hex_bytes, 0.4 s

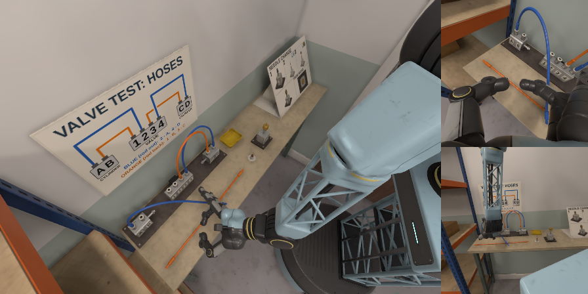R -58 702 154, -80 59 12, 4 -14 99, 18, tips 0 -22 158, 30 125 157, 0 20 160, -30 119 162. Camera 831, 1 82 57, 100 -1 0

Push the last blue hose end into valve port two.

556B4970695A5D56CAE27800800800800800800800800800800800800
